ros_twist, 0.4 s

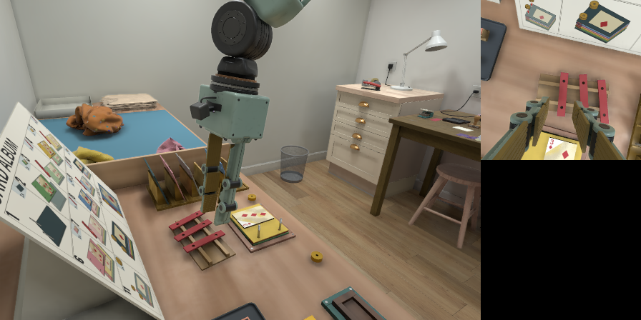R 726 -622 894, 17 3 -99, 14 -99 -1, 43. Base. Camera 927 -168 1218, -45 -80 -40, -88 48 3

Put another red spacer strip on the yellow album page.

twist: {linear: {x: 0.056, y: 0.004, z: -0.054}, angular: {x: 0.04, y: -0.31, z: 0.10}}
gripper: {position: 0.025}
cmd_vel: {linear: {x: 0.000, y: 0.000}, angular: {z: 0.000}}
